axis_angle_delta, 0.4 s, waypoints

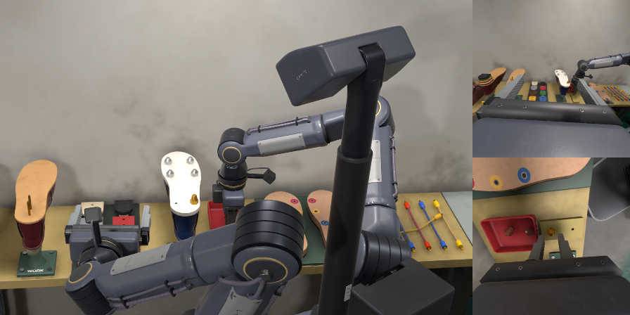R 503 -184 62, 0 0 -100, -86 50 0, 27. L 321 224 373, 81 -59 -7, -59 -81 2, 110. Base. Camera -707 751 1207, 67 -52 -53, -60 -80 4

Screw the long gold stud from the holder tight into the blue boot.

right position: -0.1 -0.3 -3.0; rotation: -0.13 -0.40 0.91 0.1
left position: 0.0 0.0 0.0
